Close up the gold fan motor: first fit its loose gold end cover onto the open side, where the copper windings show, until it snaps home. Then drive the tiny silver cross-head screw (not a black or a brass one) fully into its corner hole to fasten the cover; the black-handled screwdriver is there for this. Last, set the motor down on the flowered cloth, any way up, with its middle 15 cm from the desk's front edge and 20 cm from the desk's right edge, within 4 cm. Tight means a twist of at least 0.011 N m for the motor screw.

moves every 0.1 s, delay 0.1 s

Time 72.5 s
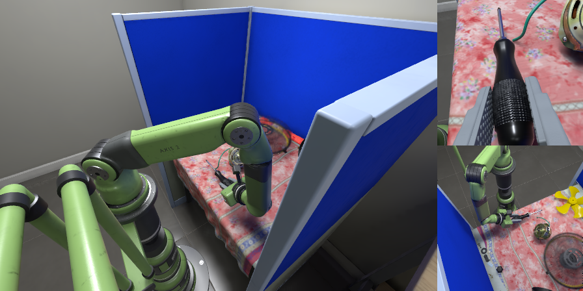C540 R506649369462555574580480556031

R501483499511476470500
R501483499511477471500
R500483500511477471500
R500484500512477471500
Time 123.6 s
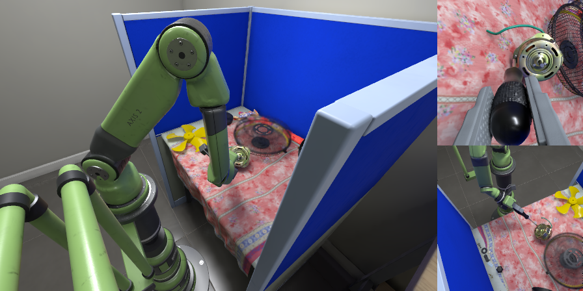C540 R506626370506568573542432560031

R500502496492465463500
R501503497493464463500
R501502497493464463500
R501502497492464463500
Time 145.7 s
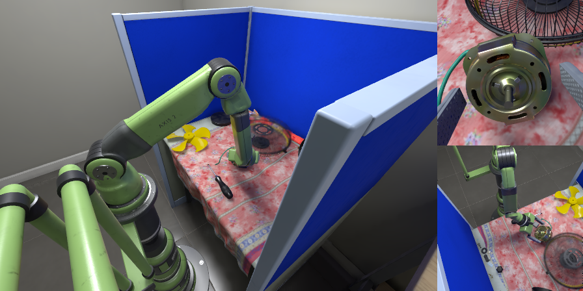C540 R527645401509568572599501488104

R501509509500499498500
R501512512
R502511512
R501509510
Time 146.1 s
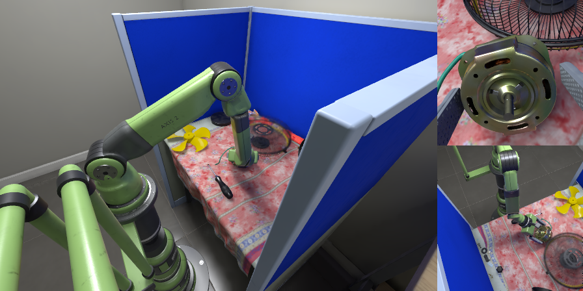C540 R527648404509568573599499488104

R501507508
hold
hold
R500500500
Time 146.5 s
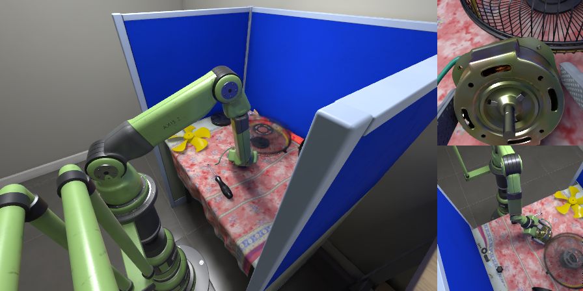C540 R528650407509568573599499488104

R500500500500500500460
R500500500500500500460
R500500500500500500460
hold
R500500500500500500490
R500500500500500500490
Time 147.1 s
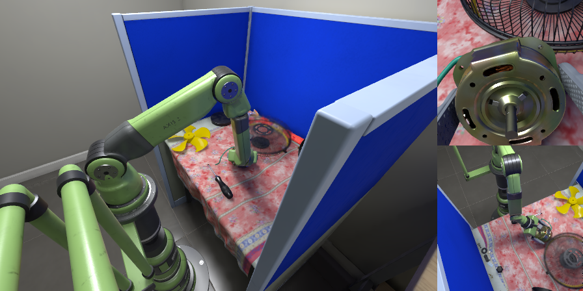C540 R528650407509568573599499489100

R500500500500500500490
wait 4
R500494496
R500487492499499500500
R501482489495497499500
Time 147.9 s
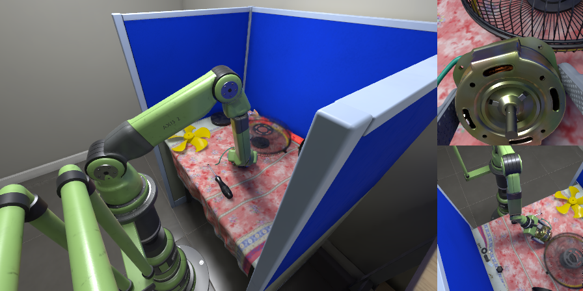C540 R527650406509569572599499489100

R502481488490495499500
R503481487484492499500
R504481487481491499500
R505483487481491498500
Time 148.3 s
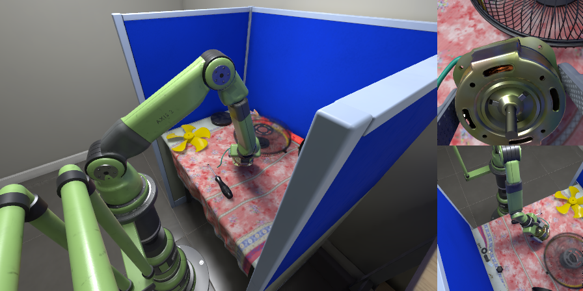C540 R528644401504580560600497498100

R505485489483491498500
R505486489484492498500
R505485489484492498500
R504485488483492498500
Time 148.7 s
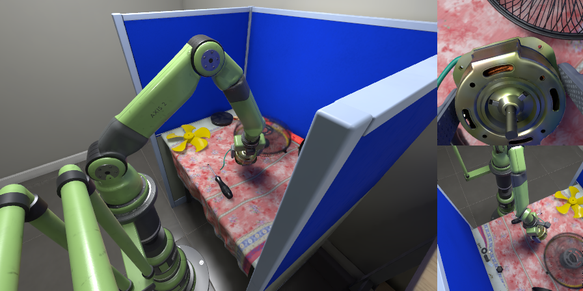C540 R529639396500592539599496510100

R505484488481491499500
R505483486479490499500
R507481485478490498500
R505486489485493498500
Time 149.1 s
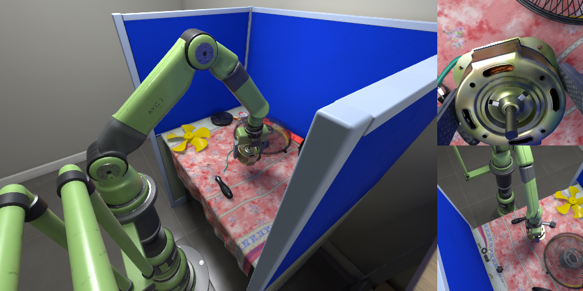C540 R531633391498599513597499523100

hold
hold
hold
hold
R500497500
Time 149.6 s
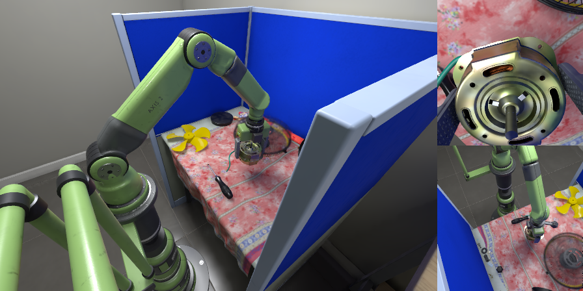C540 R532631389499600504596500528100

R500497499499498501500
R499497493495487505500
R499498485491476509500
R499499480489469512500
R499500479488468513500
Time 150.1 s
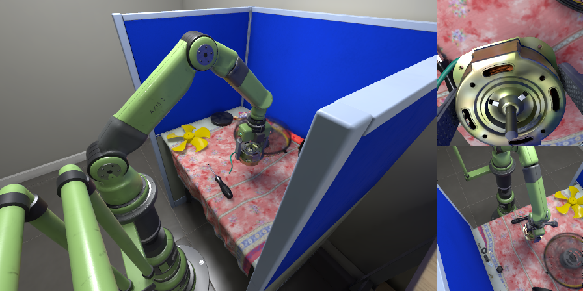C540 R532631387493600497590507542100

R500499479489468514500
R500499478490468514500
R501499477490468514500
R501499477490468514500
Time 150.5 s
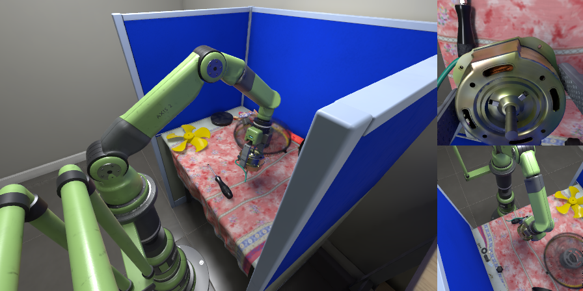C540 R532632378481595476561530573100

R502498478491468514500
R503498477492467514500
R504498477491467514500
R505498478491467513500
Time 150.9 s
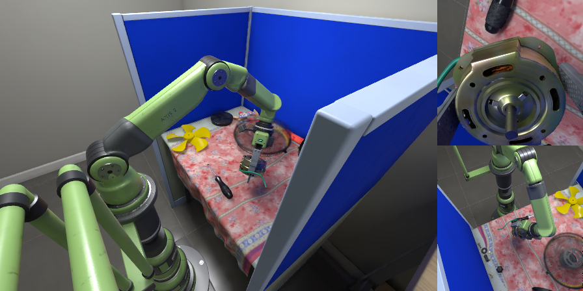C540 R533632369479587456518548586100

R505498480490467512500
R505498480490467512500
R506497481489467512500
R507497482489467512500
